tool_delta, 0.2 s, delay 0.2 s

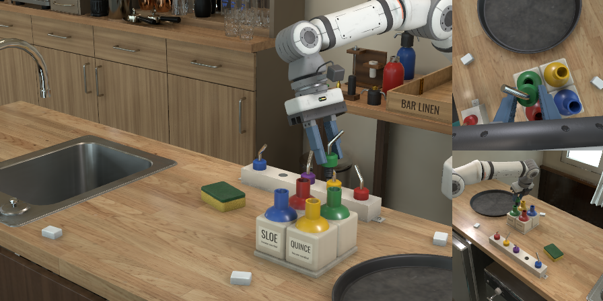R 192 494 1346, 25 91 -33, -81 1 -59, 31. Base. Camera 693, 0 34 94, 100 1 0

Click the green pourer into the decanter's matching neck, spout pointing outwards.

R511501519499500499470 B500500500
